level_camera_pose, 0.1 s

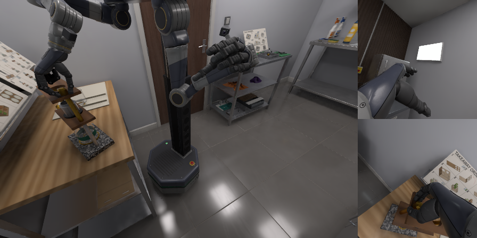R -425 208 449, 0 100 -1, -74 0 -67, 22, tips 28 30 123, 23 67 124, 6 68 124, -10 40 59, -21 40 53. L 50 106 314, -85 26 -45, -18 67 72, 96, tips 15 12 123, 21 -106 124, 4 -106 125, -13 -107 122, -28 -104 102. Base. Camera 1385, -3 62 78, 100 5 0
R394552362500600499426500433022t500500500i500500500m500500500r500500500l500500500 L513526329415526455482567572096t500500500i500500500m500500500r500500500l500500500 B500500500

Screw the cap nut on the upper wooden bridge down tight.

R392552363500600500426500433008t489512497i501496500m500494499r500501499l501500500 L512526329415526455482567572096
